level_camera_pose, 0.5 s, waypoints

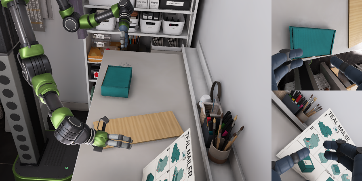R 18 740 665, 99 14 -9, 7 -82 -57, 26, tips 0 -22 129, 12 21 131, -12 21 131. L -40 697 1360, -1 93 -38, -9 -38 -92, 54, tips 0 36 134, 12 -35 134, -12 -35 135. Base. Camera 923, 3 59 81, 100 -5 0
R505685416599514491507418443026t500500500i500500500m500500500 L490674590499593462491462408054t500500500i500500500m500500500 B500500500

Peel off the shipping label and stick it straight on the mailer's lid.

R476686390599511490510402484026 L490674590499593462491462408053
